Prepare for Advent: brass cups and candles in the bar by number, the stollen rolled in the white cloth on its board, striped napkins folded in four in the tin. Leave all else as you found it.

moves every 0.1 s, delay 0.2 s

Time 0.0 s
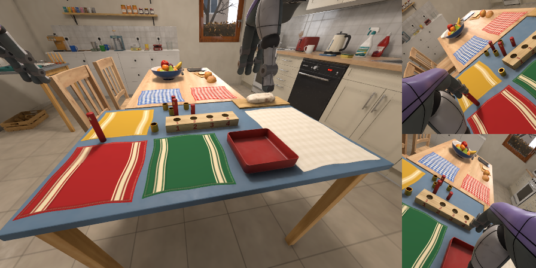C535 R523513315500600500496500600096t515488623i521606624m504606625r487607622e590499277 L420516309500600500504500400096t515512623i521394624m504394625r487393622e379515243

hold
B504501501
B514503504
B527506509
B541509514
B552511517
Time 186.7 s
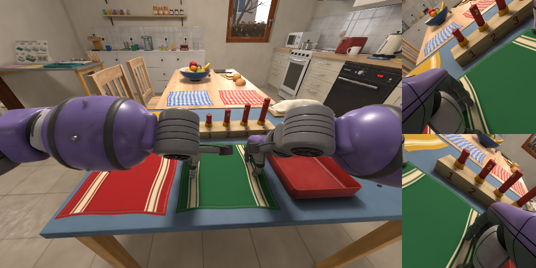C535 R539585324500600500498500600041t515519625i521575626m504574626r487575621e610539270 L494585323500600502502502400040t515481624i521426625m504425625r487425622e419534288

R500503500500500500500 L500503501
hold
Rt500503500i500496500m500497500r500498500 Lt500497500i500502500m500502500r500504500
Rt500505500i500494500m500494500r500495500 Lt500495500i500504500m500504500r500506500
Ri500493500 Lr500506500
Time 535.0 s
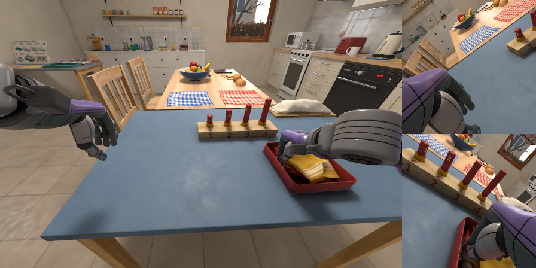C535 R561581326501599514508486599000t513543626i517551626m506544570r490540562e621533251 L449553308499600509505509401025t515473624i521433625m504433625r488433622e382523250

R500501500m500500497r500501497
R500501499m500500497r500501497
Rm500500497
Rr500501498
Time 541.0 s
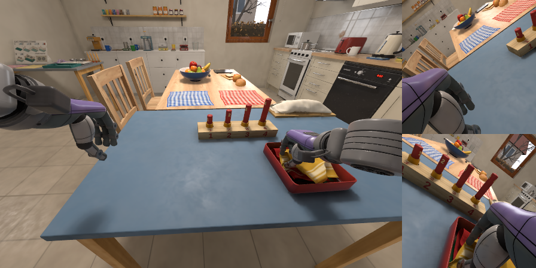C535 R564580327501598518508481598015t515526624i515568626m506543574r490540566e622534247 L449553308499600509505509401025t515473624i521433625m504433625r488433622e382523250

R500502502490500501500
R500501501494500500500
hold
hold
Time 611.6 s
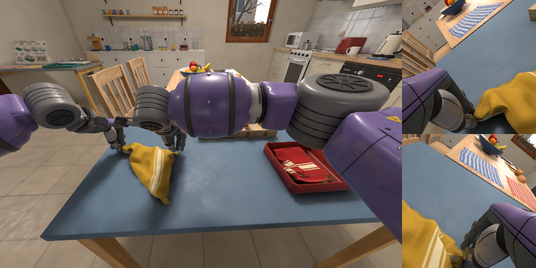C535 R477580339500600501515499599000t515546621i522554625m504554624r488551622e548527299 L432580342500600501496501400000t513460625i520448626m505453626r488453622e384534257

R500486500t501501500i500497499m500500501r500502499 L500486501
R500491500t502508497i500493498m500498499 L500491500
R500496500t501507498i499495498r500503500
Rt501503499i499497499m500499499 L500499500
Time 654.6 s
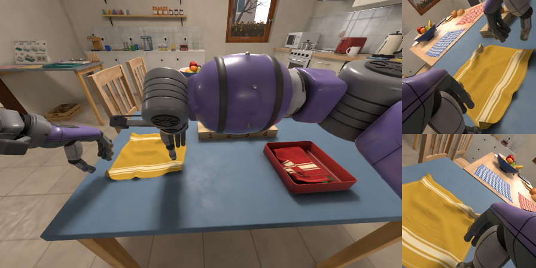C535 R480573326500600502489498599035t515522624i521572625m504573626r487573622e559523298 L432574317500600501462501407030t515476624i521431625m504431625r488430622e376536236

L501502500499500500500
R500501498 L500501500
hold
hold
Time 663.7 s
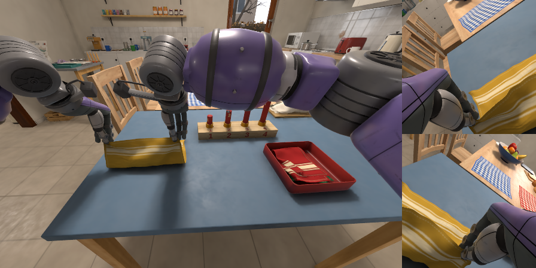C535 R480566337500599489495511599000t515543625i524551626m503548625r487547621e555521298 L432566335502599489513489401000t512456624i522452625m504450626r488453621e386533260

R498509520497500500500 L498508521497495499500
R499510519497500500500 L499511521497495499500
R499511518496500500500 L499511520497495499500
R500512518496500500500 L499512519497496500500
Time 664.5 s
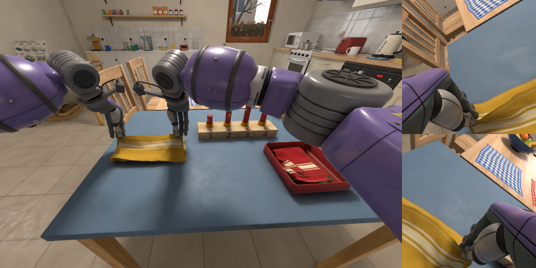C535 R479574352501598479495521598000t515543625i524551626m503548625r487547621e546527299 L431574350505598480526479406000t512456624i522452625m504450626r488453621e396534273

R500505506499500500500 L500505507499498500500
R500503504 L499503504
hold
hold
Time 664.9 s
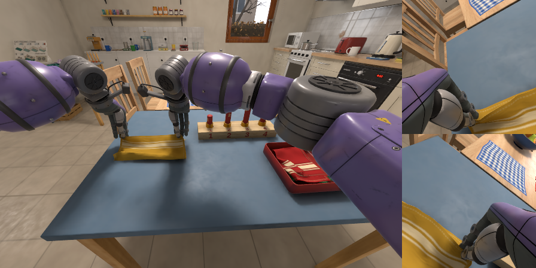C535 R479577354501597477495523597000t515544625i524551626m503548625r487547621e544529299 L431577354507597478528477407000t512456624i522452625m504450626r488453621e399535275

hold
hold
R500502502 L500502502
R499504504499500500500 L500505504499500500500
R499509506 L500509507
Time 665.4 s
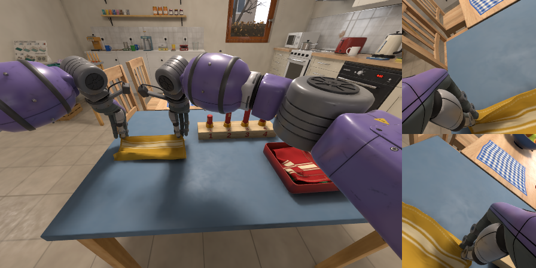C535 R479577355501597478495522597000t515544625i524551626m503548625r487547621e543529299 L431577354507597479528478407000t512456624i522452625m504450626r488453621e399535275

R500512507498500500500 L500511507498500499500
R500513506 L500512506
R499511505499500500500 L500511505
R500509503499500500500 L500509503499500500500
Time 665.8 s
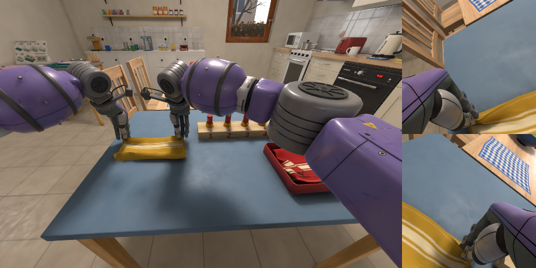C535 R479581357501597475495525597000t515544625i524551626m503548625r487547621e541531299 L431581356507597476528475407000t512456624i522452625m504450626r488453621e401537277

R500506502 L499507501
R500503500
R500501500
hold
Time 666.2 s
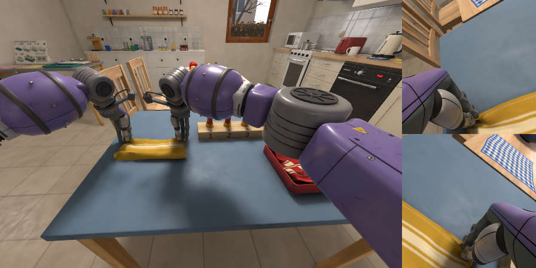C535 R479584358501597474495526597000t515544625i524551626m503548625r487547621e539533299 L431584357507597475527474407000t512456624i522452625m504450626r488453621e402538278

hold
Rt502520491 L500500501i498512495m501507496
R500499501t501510495i497495497m501501499r499506501 L500500502t504490496i499502499m500500498r499494501
R500499502t500492499i498508500m500515501r499514501 L500499503t503509500i500489501m500490499r499487501
R500499503t500479500i499515499m500520501r499522501 L499499503t503518501i500479501m500484500r499477501
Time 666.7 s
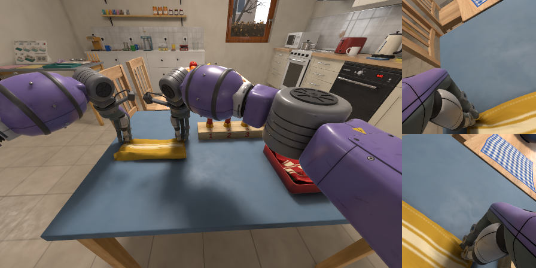C535 R479584358501597474495526597000t515544624i523551626m503548625r487548622e539533299 L431584357507597475527474407000t513456624i522452625m504449626r487452622e402538278

R499499504t501476501i499518500m501517500r500516500 L499499503t503523501i499477500m501481500r500482500
R499498504t500483501i499516500m501513500r502508499 L499499504t501517500m500487500r501491499
R500498504t500494500i499508500m500506500r501506499 L499498504t500508499i499494499r501494499
R500498504 L499498504
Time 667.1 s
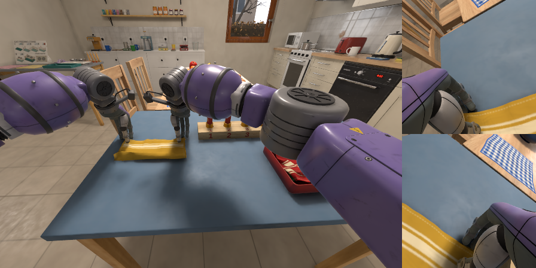C535 R479583360501597474495526597033t515522624i521570626m504569625r487568622e538533299 L430583359507597475527474407033t515477625i521429626m504429626r487431622e403538279

R500499503 L499498503r500497500
R499499502 L499499502
R500499502 L500499502
hold
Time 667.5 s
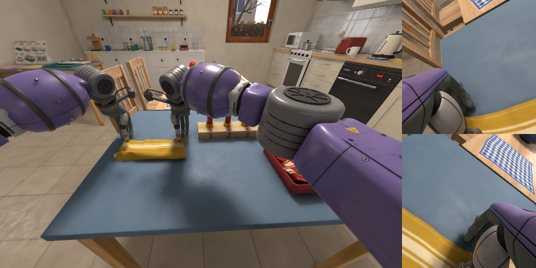C535 R479583361501597474495526597036t515521624i521572625m504572625r487572621e536532299 L430583360507597475528474407036t515479624i521428625m504428625r487427622e404537280

L500500501
hold
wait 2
R500494500500501500500t500495500i500505500m500506500r500506500 L500497499
R501488499501502500500t500489500i500511500m500511500r500511500 L500493499501500500500
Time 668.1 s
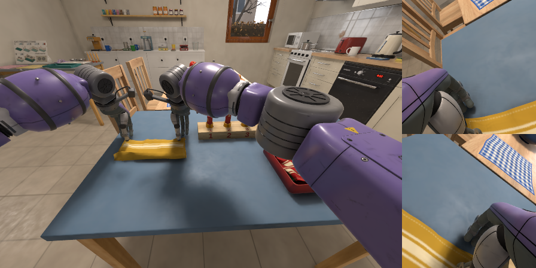C535 R479582361501597474495526597036t515521624i521572625m504572625r487573621e536532299 L430583361507597475528474407036t515479624i521428625m504428625r487427622e405537280

R502481497503503500500t500485500i500515500m500516500r500514500 L499487499e497491497
R505479494503504500500t500485500i500515500m500515500r500515500 L499485498502500501500
R506481493503509499500 L499481496
R506487493503515499500 L498480492502500501500
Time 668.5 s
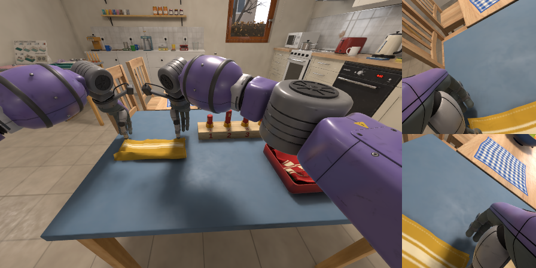C535 R480576360500597477499523597066t515507624i521588626m504588626r487588622e539529299 L430578360507597477528476407036t515479624i521428625m504428625r487427622e404535279

R506490492504518499500 L497480488503500501500
R509491491504519499500 L497482485504500501500
R511490490504519498500 L497483482503500501500
R510491490503518499500 L497484481503500501500
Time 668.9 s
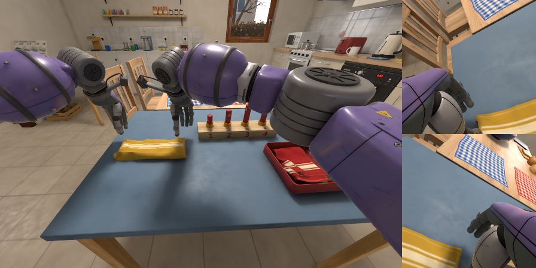C535 R483571357497599483522517596076t515501624i521592625m504592626r487593622e542525299 L429570356505598481528480406036t515479624i521428625m504428625r487427622e399532275

R510491490503518499500 L497485481503500501500
R511491490503518499500 L497485481503500500500
R511492490503518498500 L498485481502500500500
R511493491503518498500 L498486481502500501500
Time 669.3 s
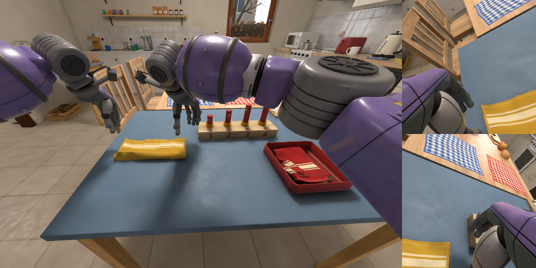C535 R487567353495599489546512588076t515501624i521592625m504592626r487593622e544521298 L427564348504599486528485405036t515479624i521428625m504428625r487427622e393531269

R511495493503518498500 L498488480502500501500
R511496494502518498500 L498489479503500501500e488494483
R510497494501519498500e493493498 L499489478503500501500
R511497495500519498500e493489497 L499490478
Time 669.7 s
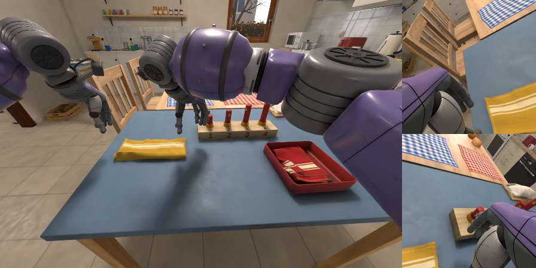C535 R492565350495600495567507573076t515501624i521592625m504592626r487593622e543520298 L426559340503599490528489405036t515479624i521428625m504428625r487427622e389529263

R511498495500519498500e493487496 L499492477502501500500e495498491
R511498496501518498500e493489496 L500493477502501500500e489500482
R512498496501518498500e495493497 L500495476502501501500
R512498496501519498500e495495497 L500495476502501501500
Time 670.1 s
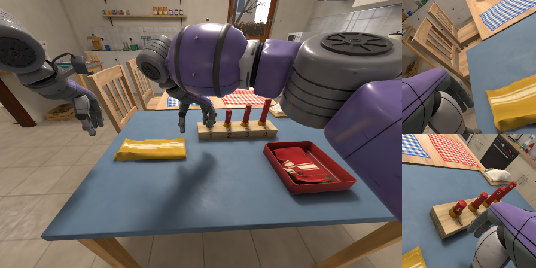C535 R496564348496600497585505553076t515501624i521592625m504592626r487593622e540515297 L426555331502600493528493404036t515479624i521428625m504428625r487427622e384529256

R512498496501518498500e494493497 L500495477502501501500
R512499496501518498500e494491496 L500494477502501500500
R511499496500517498500e493493496 L500495478502501500500
R510499497500516498500 L500495480502501500500
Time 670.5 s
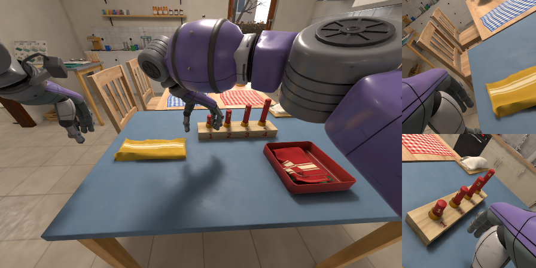C535 R501564347498600499596502529076t515501624i521592625m504592626r487593622e538513295 L426553321501600497527497404036t515479624i521428625m504428625r487427622e381528249

R509500497500514498500 L500497482
R508499498501511499500 L501496486501501501500
R506500498501508499500 L501497490
R504500499500506500500 L500498493
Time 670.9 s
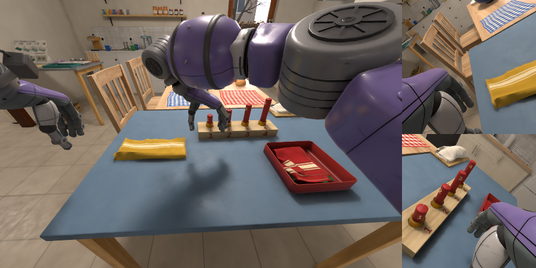C535 R505563345501600500600500509076t515501624i521592625m504592626r487593622e536512295 L426551314500600499526499403036t515479624i521428625m504428625r487427622e379529243

R501500500500503500500
R500500500 L500500499500500500500
hold
hold
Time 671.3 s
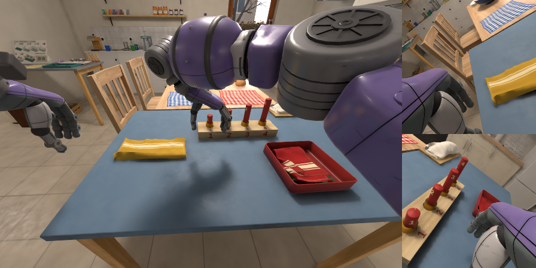C535 R506563345501600500600499504076t515501624i521592625m504592626r487593622e536512295 L426551312500600500525500403036t515479624i521428625m504428625r487427622e378529242

hold
B500503500
B501508500
B501514500
B502520500
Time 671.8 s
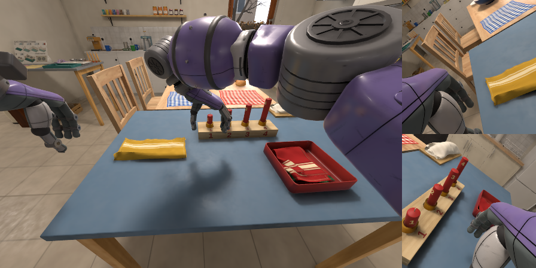C535 R505563345501600500600499504076t515501624i521592625m504592626r487593622e535512295 L425550312500600500525500403036t515479624i521428625m504428625r487427622e377529242

B502525500
B503529500
B503533500
B503536500
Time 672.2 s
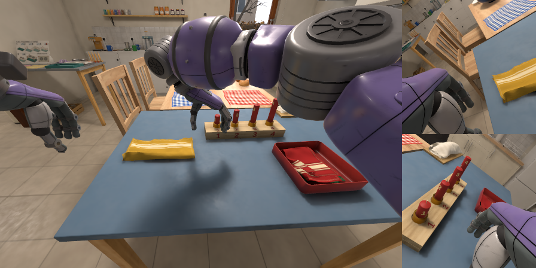C535 R503557346501600500600499504076t515501624i521592625m504592626r487593622e534507296 L423545313500600500525500403036t515479624i521428625m504428625r487427622e375523243

B503538500
B503538500
B504538500
B504538499
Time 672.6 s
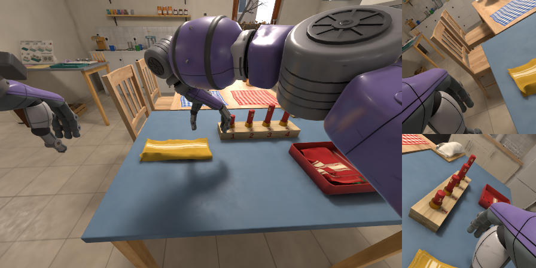C535 R499562349501600500600499506076t515501624i521592625m504592626r487593622e530512299 L419550315500600500527500404036t515479624i521428625m504428625r487427622e373528244

B503536499
B503533500
B502528500
L501500500 B502524500
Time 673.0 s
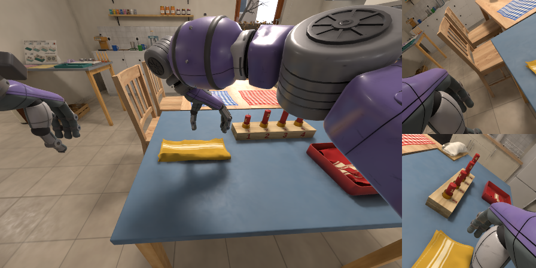C534 R503556342501600500600499505076t515501624i521592625m504592626r487593622e535506293 L424544309500600500526500404036t515479624i521428625m504428625r487427622e377522238

B502520500
B502514500
B501508500
hold
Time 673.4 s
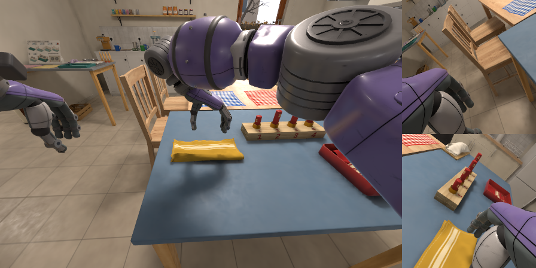C535 R505557344501600500600499504076t515501624i521592625m504592626r487593622e536507295 L425545311500600500526500403036t515479624i521428625m504428625r487427622e378523241

hold
hold
hold
hold
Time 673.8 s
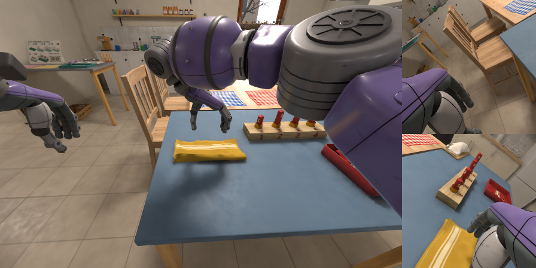C535 R505558344501600500600499505076t515501624i521592625m504592626r487593622e536507294 L426546310500600500526500404036t515479624i521428625m504428625r487427622e378524240

R500506500
R499512500
R498519499500499500500e499505502
R498523499e499504501
R499525499e499506502
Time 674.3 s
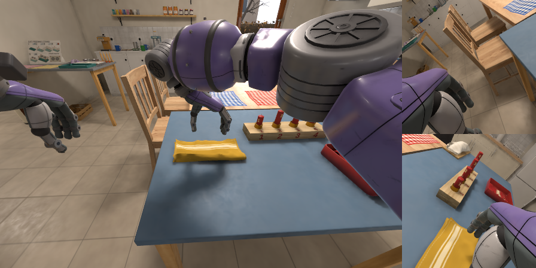C535 R505561344501600500600499505076t515501624i521592625m504592626r487593622e536509295 L426546310500600500526500404036t515479624i521428625m504428625r487427622e378524240

R499526500e498510503
R499525500
R500522500
R500515500
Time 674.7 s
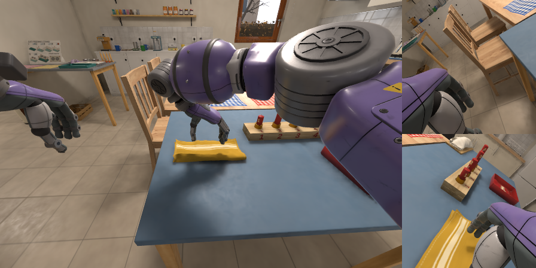C535 R504571344501600500600499506076t515501624i521592625m504592626r487593622e536512296 L426546310500600500526500404036t515479624i521428625m504428625r487427622e378524240

R500512500
R500510500
R500509500
R500507500
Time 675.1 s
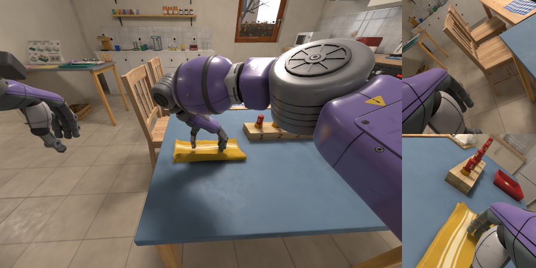C535 R504577343501600500600499506076t515501624i521592625m504592626r487593622e536515296 L426545310500600500526500404036t515479624i521428625m504428625r487427622e378523240

R500505500
R500503500
R500502500
hold
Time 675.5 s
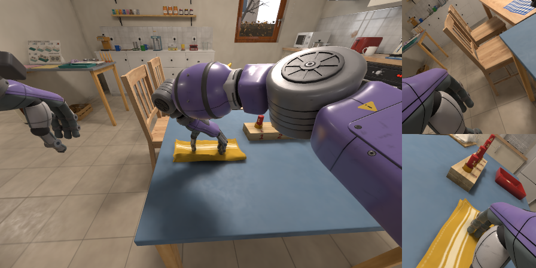C535 R504580343501600500600499506076t515501624i521592625m504593625r487593622e536516297 L426545310500600500526500404036t515479624i521428625m504428625r487427622e378523240

hold
Rt500506500i500495500m500494500r500494500
Rt500512500i500489500m500489500r500489500
Rt500512500i500488500m500488500r500488500
Rt500504500i500499500m500499500r500496500
Rt501512500i500496500m500498500r500496500
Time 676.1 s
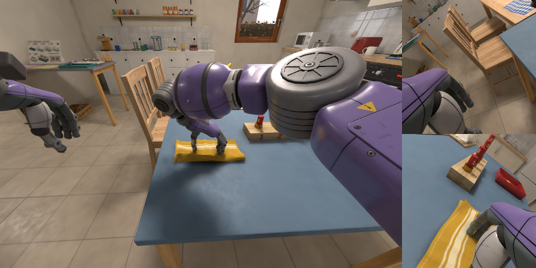C535 R504580344501600500600499506060t515508624i521583626m504584625r487583622e536516297 L426545310500600500526500404036t515479624i521428625m504428625r487427622e378524240

Rt501520498i500491499m500495499r500496500
Rt501522497i500488499m500493499
Rt501519496i500489498m500492499r500495500
Rt501508499i500493499m500493500r500492500
